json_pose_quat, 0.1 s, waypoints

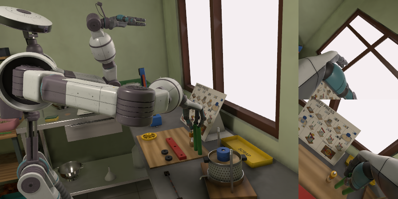R 731 -234 149, 1 0 -100, 100 -4 1, 8, tips 22 45 153, 33 67 154, 9 78 155. L 610 95 721, 71 -68 -17, -69 -72 3, 119, tips 21 14 152, 30 -130 154, 6 -130 154. Base. Camera 109 -1245 631, 35 90 -26, 92 -38 -11
{"right": {"position": [0.731, -0.234, 0.149], "rotation": [0.004, 0.723, 0.691, 0.002], "gripper": 0.008, "thumb": [0.022, 0.045, 0.153], "index": [0.033, 0.067, 0.154], "middle": [0.009, 0.078, 0.155]}, "left": {"position": [0.610, 0.095, 0.721], "rotation": [0.249, 0.713, -0.277, 0.593], "gripper": 0.119, "thumb": [0.021, 0.014, 0.152], "index": [0.030, -0.130, 0.154], "middle": [0.006, -0.130, 0.154]}, "base": [0.000, 0.000, 0.000]}

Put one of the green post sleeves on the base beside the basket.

{"right": {"position": [0.731, -0.234, 0.190], "rotation": [0.000, 0.722, 0.691, 0.005], "gripper": 0.000, "thumb": [0.023, 0.066, 0.146], "index": [0.031, 0.060, 0.151], "middle": [0.009, 0.064, 0.149]}, "left": {"position": [0.610, 0.095, 0.720]}, "base": [-0.001, 0.000, 0.000]}
